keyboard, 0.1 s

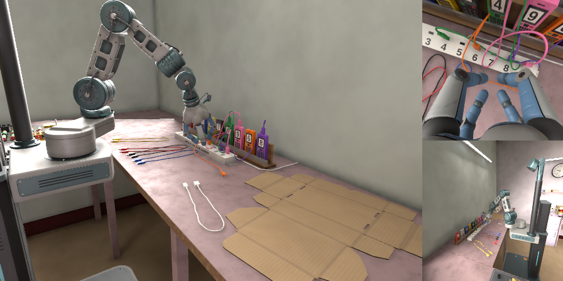R -33 325 1077, 22 93 29, 16 26 -95, 33, tips 0 -25 157, 25 0 158, 0 26 157, -26 0 158. Base. Camera 416, 0 30 95, 100 -1 0

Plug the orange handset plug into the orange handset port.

> d5 r3 s9 k2 q3 j2 x1
